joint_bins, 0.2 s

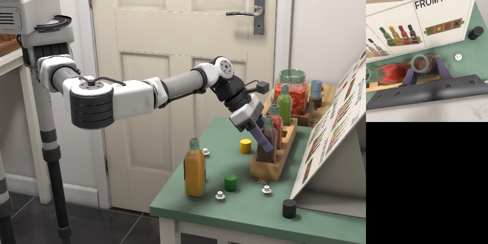R joints 57 90 -93 115 -127 73 72, 822 -12 91, 62 -8 -78, -13 -99 0, 44. Torso joints 581. Base. Camera 892 -1272 712, -21 89 -41, 98 22 -3

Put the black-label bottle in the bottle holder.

128 130 131 126 135 130 125 78 128 128 128 128
